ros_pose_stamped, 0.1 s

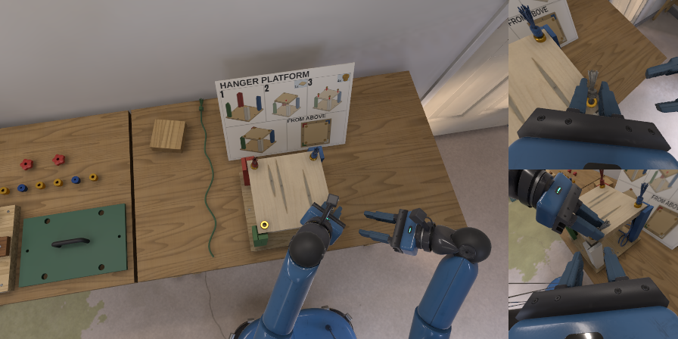R 483 -171 1089, 41 72 -56, 87 -50 0, 40. L 544 -99 1056, 49 -52 -70, -73 -68 0, 24. Base. Camera 378 134 1940, 33 -4 -94, -15 -99 -1
right_pose: {position: {x: 0.4828, y: -0.1710, z: 1.0894}, orientation: {x: -0.765, y: -0.442, z: -0.406, w: 0.233}}
right_gripper: {position: 0.0399}
left_pose: {position: {x: 0.5442, y: -0.0994, z: 1.0557}, orientation: {x: 0.847, y: -0.367, z: 0.354, w: 0.152}}
left_gripper: {position: 0.0238}
base: {forward: 0.0000, left: 0.0000, turn_left: 0.000}

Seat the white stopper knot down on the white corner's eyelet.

left_pose: {position: {x: 0.5434, y: -0.0991, z: 1.0564}, orientation: {x: 0.870, y: -0.372, z: 0.298, w: 0.128}}
left_gripper: {position: 0.0118}
